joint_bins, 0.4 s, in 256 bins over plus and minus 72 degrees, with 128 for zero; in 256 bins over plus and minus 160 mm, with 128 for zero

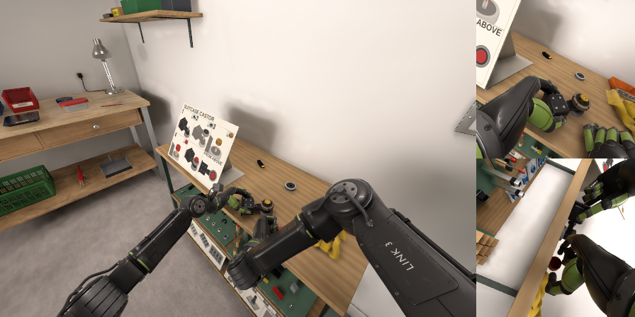R joints 82 6 -132 97 -155 110 -113, 488 -159 16, 30 -90 -32, 95 32 1, 26, tips 16 18 106, 16 76 108, 6 43 73, -10 40 64, -22 39 56. L joints 41 13 -43 70 66 -37 32, 592 -55 32, -9 -82 -56, -99 11 -1, 45, tips 16 -17 124, 25 -77 126, 7 -77 125, -10 -43 56, -22 -41 51. Torso joints 388. Base. Camera 109 -2 575, 83 -2 -56, -3 -100 0

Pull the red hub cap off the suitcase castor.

135 139 138 141 133 117 132 71 128 128 128 128 128 128 128 129 129 128 128 129 129 128 130 128 128 128 128 128 128 128 80 128 128 128 128 128 128 128 128 128 128 128 128 128 128 128 128 128 128 128
